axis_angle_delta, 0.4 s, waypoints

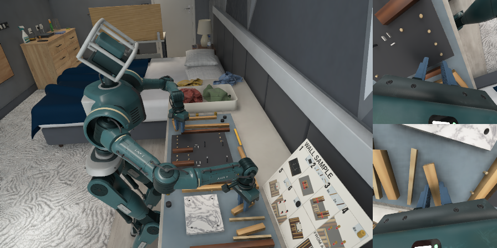R 571 -366 30, 0 0 -100, -46 89 0, 22. L 323 155 90, 0 0 -100, -74 67 0, 32. Base. Camera 352 -1030 858, 1 85 -53, 100 -4 -5

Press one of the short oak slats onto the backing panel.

right position: 0.0 0.0 0.0; rotation: -0.21 -0.82 -0.54 0.1; gripper: 0.0
left position: -1.5 8.1 -0.4; rotation: 0.01 0.01 1.00 29.0
